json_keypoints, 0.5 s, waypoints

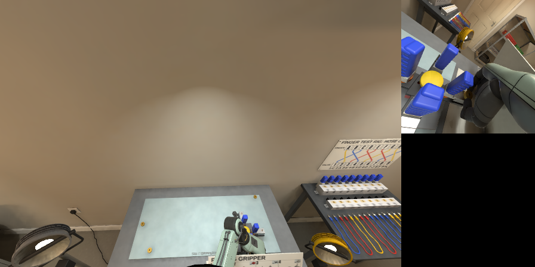R 370 -243 110, -14 2 -99, -18 -98 0, 9, tips 21 36 129, 25 74 132, 8 53 89, -13 49 79. Base. Camera 117 6 1071, 80 5 -60, 7 -100 0
{"arm": {"points": [386.2, -246.0, 229.4, 372.5, -229.3, 110.5, 367.4, -257.6, 110.5], "thumb": [20.5, 35.7, 129.0], "index": [24.5, 73.9, 131.5], "middle": [8.3, 53.3, 89.2], "ring": [-13.4, 49.4, 79.1]}, "base": [0.0, 0.0, 0.000]}

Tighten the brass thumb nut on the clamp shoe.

{"arm": {"points": [386.8, -247.3, 229.3, 373.4, -229.2, 110.4, 367.7, -259.9, 110.5], "thumb": [8.8, 34.3, 128.3], "index": [35.8, 74.3, 130.7], "middle": [8.4, 53.4, 89.4], "ring": [-13.4, 49.4, 78.4]}, "base": [0.1, 0.0, 0.000]}
